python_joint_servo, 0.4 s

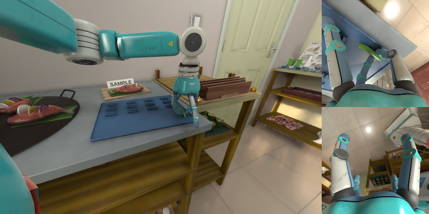R joints 66 98 -28 123 121 -110 -38, 301 -379 313, 0 0 -100, 0 100 0, 126, tips 0 -73 123, 72 0 123, 0 72 123, -72 0 123. L joints 57 47 -55 96 -109 93 15, 477 231 17, 0 0 -100, 77 -64 0, 9, tips 0 10 123, 93 0 111, 0 -12 124, -96 0 108. Torso joints 420. Base. Head 40 27. Camera 147 59 221, 68 57 -45, 64 -77 0
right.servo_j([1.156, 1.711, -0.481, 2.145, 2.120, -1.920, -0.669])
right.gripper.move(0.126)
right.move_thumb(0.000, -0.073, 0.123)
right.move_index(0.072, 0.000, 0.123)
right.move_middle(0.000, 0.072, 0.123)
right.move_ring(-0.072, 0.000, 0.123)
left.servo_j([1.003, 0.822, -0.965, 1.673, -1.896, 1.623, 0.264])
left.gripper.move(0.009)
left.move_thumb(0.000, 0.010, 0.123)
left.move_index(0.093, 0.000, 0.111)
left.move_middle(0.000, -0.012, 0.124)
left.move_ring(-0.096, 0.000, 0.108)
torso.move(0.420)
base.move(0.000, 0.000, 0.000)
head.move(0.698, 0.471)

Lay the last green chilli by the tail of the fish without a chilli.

left.servo_j([1.024, 0.838, -0.948, 1.695, -1.869, 1.652, 0.276])
left.gripper.move(0.000)
left.move_thumb(0.000, 0.002, 0.119)
left.move_index(0.092, 0.000, 0.112)
left.move_middle(0.000, 0.001, 0.117)
left.move_ring(-0.093, 0.000, 0.111)
